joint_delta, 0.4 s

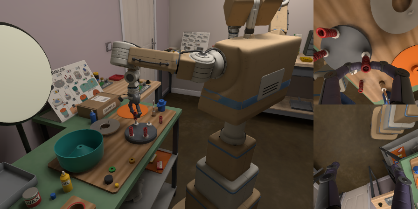R joints -23 137 37 121 -68 38 64, 317 -350 1156, 0 0 -100, 0 100 0, 126, tips 0 -74 146, 0 74 147. L joints 103 46 -121 98 -67 6 -42, 392 355 946, 0 0 -100, 100 -6 0, 15, tips 0 17 129, 0 -15 130. Torso joints 578. Base. Camera -452 829 1495, 72 -53 -45, -60 -80 -1

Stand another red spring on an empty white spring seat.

L471496496486522483493485t500496498i500507497
